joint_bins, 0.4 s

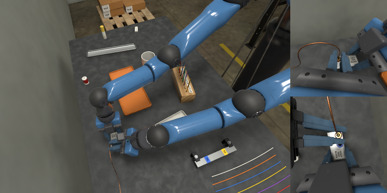R joints 6 63 32 15 -89 -67, 763 -227 36, 13 24 -96, 88 -47 0, 40. L joints -25 58 31 27 -37 147, 796 -184 64, 60 -58 -56, -70 -72 -1, 14. Torso joints 553. Base. Camera 811 93 714, -35 -47 -81, -75 66 -6

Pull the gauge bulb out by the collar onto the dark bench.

128 127 130 128 128 128 4 128 124 147 120 114 139 22 128 128 128 128
